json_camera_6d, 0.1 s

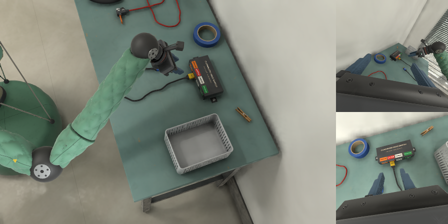R 35 -168 1237, 51 16 85, 32 88 -36, 44. L -61 -592 1243, 68 74 3, -65 61 -46, 110. Camera 1995, 7 -40 -92
{"right": {"position": [0.035, -0.168, 1.237], "rotation": [0.798, -0.455, -0.396, 0.321, 0.876, -0.359], "gripper": 0.044}, "left": {"position": [-0.061, -0.592, 1.243], "rotation": [0.355, -0.287, -0.890, -0.647, 0.612, -0.455], "gripper": 0.110}}

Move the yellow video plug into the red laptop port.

{"right": {"position": [0.032, -0.170, 1.230], "rotation": [0.799, -0.454, -0.394, 0.321, 0.876, -0.359], "gripper": 0.044}, "left": {"position": [-0.061, -0.591, 1.243], "rotation": [0.354, -0.287, -0.890, -0.647, 0.612, -0.454], "gripper": 0.110}}
